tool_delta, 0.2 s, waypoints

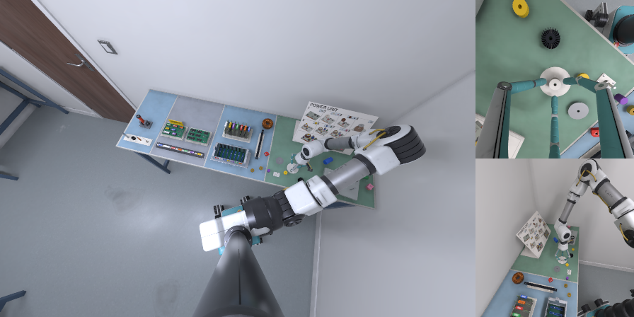R 384 1043 341, 1 100 0, -99 1 16, 42, tips 0 -27 200, 24 14 200, -24 13 200. Base. Camera 1927, -1 93 36, 100 1 0

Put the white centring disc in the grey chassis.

R501500502500500500499t500501500i500500500m500500500
